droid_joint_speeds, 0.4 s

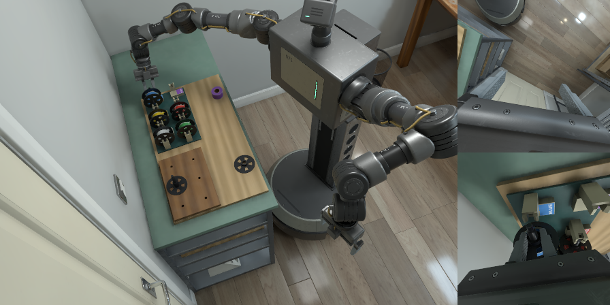R joints 78 66 -97 44 -66 39 0, 509 -633 106, 28 43 -86, -94 33 -14, 26. L joints -21 135 14 107 -63 35 130, 438 490 365, 0 0 -100, 0 100 0, 110. Torso joints 794. Base. Camera 834 691 1500, -24 -48 -84, -79 60 -12

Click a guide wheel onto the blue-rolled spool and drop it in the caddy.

[-0.07, -0.02, 0.01, -0.04, 0.06, 0.04, 0.00, 0.87, 0.00, 0.00, 0.00, 0.00, 0.00, 0.00, 0.00, 0.00, 0.000, 0.000, 0.000, 0.000]
